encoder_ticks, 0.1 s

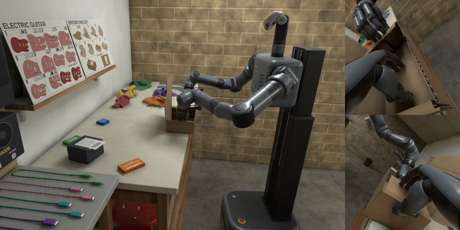R joints 11 46 -9 110 109 -65 -60, 503 -137 926, 9 55 -83, 14 82 55, 52, tips 17 11 123, 26 79 124, 6 81 124, -15 77 121. L joints 49 44 -57 102 80 -58 -34, 537 7 859, 8 0 -100, 0 100 0, 67, tips 17 -7 124, 28 -90 124, 6 -91 124, -17 -92 121. Torso joints 647. Base. Camera 589 1389 1465, 1 -93 -37, -100 -1 2
2174,2577,1943,3300,3288,1303,1369,52,17,11,123,26,79,124,6,81,124,-15,77,121,2608,2544,1399,3213,2961,1393,1659,67,17,-7,124,28,-90,124,6,-91,124,-17,-92,121,647,0,0,2048

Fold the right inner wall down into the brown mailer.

2194,2591,1918,3305,3258,1306,1404,36,17,18,123,27,78,124,6,79,124,-16,76,121,2604,2540,1390,3202,2958,1393,1651,71,17,-3,124,27,-91,124,6,-91,124,-17,-92,121,646,0,0,2048
